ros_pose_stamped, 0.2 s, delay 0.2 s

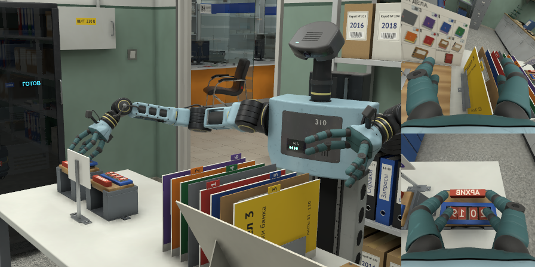R 395 -729 149, 74 -19 -65, -25 -97 0, 64, tips 19 -42 132, 19 38 133, -19 37 133, -19 -38 133. L 495 211 297, 80 -46 -38, -35 -88 33, 112, tips 19 66 131, 19 -66 131, -19 -66 131, -19 66 131. Base. Camera 1569 619 596, -80 -57 -21, -58 81 1
right_pose: {position: {x: 0.3947, y: -0.7288, z: 0.1491}, orientation: {x: 0.900, y: -0.114, z: 0.418, w: 0.052}}
right_gripper: {position: 0.0643}
right_thumb: {thumb_x: 0.0186, thumb_y: -0.0421, thumb_z: 0.1323}
right_index: {index_x: 0.0186, index_y: 0.0384, index_z: 0.1330}
right_middle: {middle_x: -0.0186, middle_y: 0.0372, middle_z: 0.1325}
right_ring: {ring_x: -0.0186, ring_y: -0.0380, ring_z: 0.1330}
left_pose: {position: {x: 0.4948, y: 0.2105, z: 0.2973}, orientation: {x: 0.828, y: -0.063, z: 0.504, w: 0.239}}
left_gripper: {position: 0.1117}
left_thumb: {thumb_x: 0.0186, thumb_y: 0.0661, thumb_z: 0.1310}
left_index: {index_x: 0.0186, index_y: -0.0661, index_z: 0.1310}
left_middle: {middle_x: -0.0186, middle_y: -0.0661, middle_z: 0.1310}
left_ring: {ring_x: -0.0186, ring_y: 0.0662, ring_z: 0.1310}
base: {forward: 0.0000, left: 0.0000, turn_left: 0.000}

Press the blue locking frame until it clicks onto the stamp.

right_pose: {position: {x: 0.3947, y: -0.7292, z: 0.1512}, orientation: {x: 0.899, y: -0.114, z: 0.418, w: 0.053}}
right_gripper: {position: 0.0851}
right_thumb: {thumb_x: 0.0186, thumb_y: -0.0509, thumb_z: 0.1307}
right_index: {index_x: 0.0186, index_y: 0.0505, index_z: 0.1307}
right_middle: {middle_x: -0.0186, middle_y: 0.0509, middle_z: 0.1312}
right_ring: {ring_x: -0.0186, ring_y: -0.0507, ring_z: 0.1307}
left_pose: {position: {x: 0.4947, y: 0.2106, z: 0.2968}, orientation: {x: 0.827, y: -0.063, z: 0.505, w: 0.240}}
